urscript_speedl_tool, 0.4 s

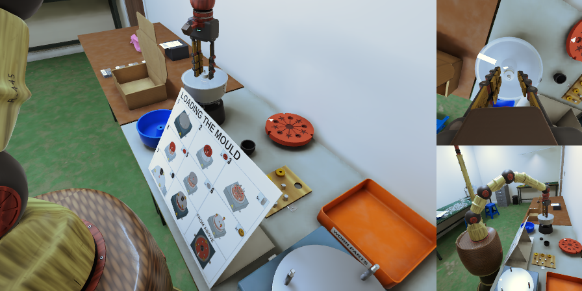R -46 407 826, 0 100 0, 84 0 -54, 42. Base. Camera 613, 1 69 73, 100 -1 0

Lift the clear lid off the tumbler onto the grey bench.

speedl(in_tool([0.000, -0.001, -0.011, 0.00, -0.01, 0.01]), a=5)
rq_move(252)
set_base([0.000, 0.000, 0.000])
